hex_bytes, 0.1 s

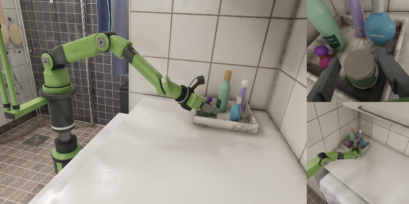R 248 316 723, 85 44 29, 32 0 -95, 66. Camera 376, 2 39 92, 100 -5 0

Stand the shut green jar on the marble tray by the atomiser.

8177F97BB8008008005D3
